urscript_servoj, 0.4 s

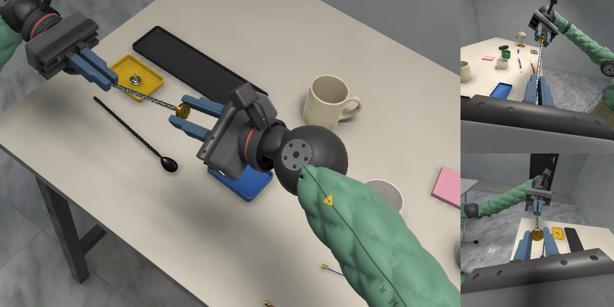R joints -16 109 24 115 -23 29 105, 728 -373 306, 55 76 -34, 83 -45 35, 24. L joints 68 -3 -34 65 -61 91 -57, 820 -244 255, -58 -81 -12, -81 58 0, 6. Torso joints 467. Camera 238 -401 922, 57 -5 -82, 4 -100 9
servoj([-0.2860, 1.8955, 0.4217, 1.9996, -0.3928, 0.5090, 1.8320]) # right
rq_move(200) # right
servoj([1.1880, -0.0605, -0.5981, 1.1280, -1.0678, 1.5820, -1.0004]) # left
rq_move(242) # left
set_torso([0.467])

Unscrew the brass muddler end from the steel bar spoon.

servoj([-0.4570, 1.8135, 0.6538, 2.0014, -0.5980, 0.5531, 1.1142]) # right
rq_move(255) # right
servoj([1.1899, -0.0606, -0.5978, 1.1275, -1.0668, 1.5834, -0.9998]) # left
rq_move(254) # left
set_torso([0.465])
